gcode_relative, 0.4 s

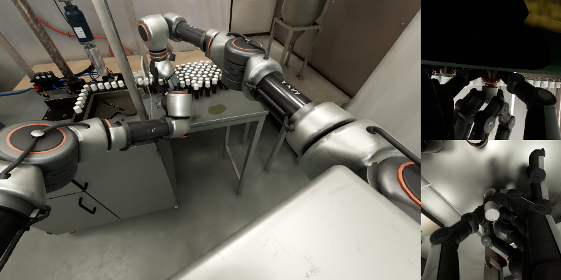R 747 -196 945, 0 0 -100, -73 -68 0, 17, tips 0 -16 144, 23 11 145, 0 18 147, -23 11 145. L 741 -197 907, 84 -9 -53, 9 100 -2, 23, tips 0 22 145, 23 -78 145, 0 -19 146, -23 -84 143. Camera 117 -39 1368, 56 -33 -76, -50 -86 0

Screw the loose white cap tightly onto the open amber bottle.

T1 G91 G1 X1.2 Y-1.2 Z-1.1 A-0.1 B0.0 C-40.7 S1.9
T2 G91 G1 X0.0 Y0.0 Z0.0 A0.0 B0.0 C0.0 S8.6
